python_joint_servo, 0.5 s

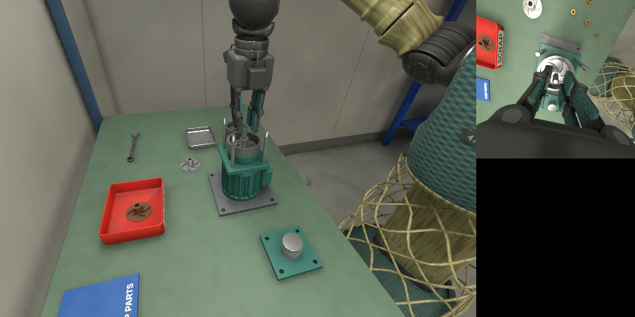R joints 137 50 45 117 -67 -73 -29, 642 -258 980, 0 0 -100, -99 15 0, 22. Torso joints 549. Camera 869 151 1234, -37 -70 -61, -90 43 5
arm.servo_j([2.397, 0.865, 0.777, 2.046, -1.164, -1.267, -0.511])
arm.gripper.move(0.022)
torso.move(0.549)

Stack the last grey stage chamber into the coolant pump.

arm.servo_j([2.525, 1.019, 0.743, 2.071, -1.160, -1.404, -0.602])
